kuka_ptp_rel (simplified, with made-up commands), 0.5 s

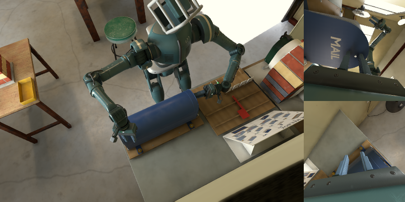R joints 121 78 -109 93 -87 86 48, 473 -473 1067, 29 0 -96, -53 -83 -15, 36. L joints 34 46 -60 107 143 -46 -3, 352 6 951, -15 -99 -2, -1 -2 100, 26. Torso joints 391. Base. Camera 825 -420 2023, -47 13 -87, 42 90 -9

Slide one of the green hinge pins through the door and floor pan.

R: PTP_REL {A1 0.00, A2 -0.04, A3 0.00, A4 0.02, A5 -0.01, A6 0.01, A7 0.06}
L: PTP_REL {A1 0.01, A2 6.50, A3 1.91, A4 1.26, A5 -0.79, A6 -5.02, A7 -0.70}
L: GRIP(26.1)
